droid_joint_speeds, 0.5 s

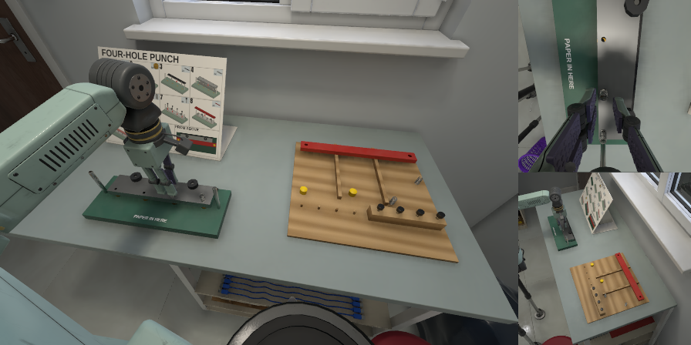R joints -117 101 75 111 74 99 76, 451 381 95, 0 0 -100, 96 28 1, 22. Torso joints 556. Base. Camera 228 35 506, 62 30 -73, 43 -90 0

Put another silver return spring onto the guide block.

[0.30, 0.18, -0.14, 0.14, -0.25, -0.01, -0.50, 0.79, 0.000, 0.000, 0.000, 0.000]
